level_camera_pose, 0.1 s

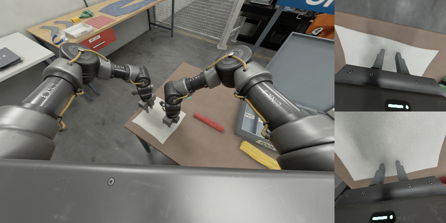R 24 658 319, 0 100 0, 59 0 81, 30. L -124 659 430, 0 100 0, 59 0 81, 30. Base. Head 2 58. Camera 1496, 0 85 53, 100 0 0
R506665330500600500559500581030 L469665357500600500559500581030 B500500500 E500500

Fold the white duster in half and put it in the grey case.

L469666357500600500559500581030 E501500
